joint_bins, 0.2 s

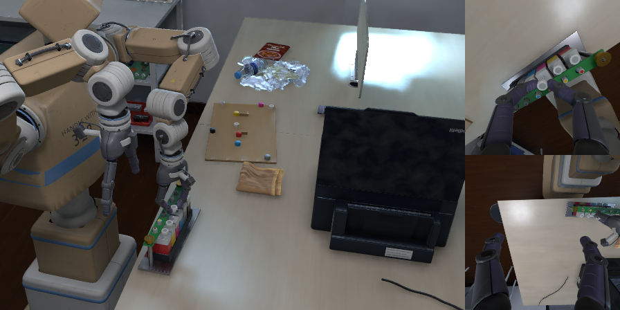R joints 153 36 -112 125 -75 49 85, 280 -249 385, 0 0 -100, 0 100 0, 126, tips 0 -74 146, 0 74 147. L joints 102 -8 -108 101 -69 7 -104, 293 21 133, 0 0 -100, -54 -84 0, 14, tips 0 15 146, 0 -15 147. Torso joints 499. Base. Camera 717 -1129 1094, -19 82 -55, 97 24 2

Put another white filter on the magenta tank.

128 128 128 128 128 128 128 255 128 128 128 128 128 128 125 127 126 127 129 125 128 0 128 128 128 128 128 128 128 128 128 128
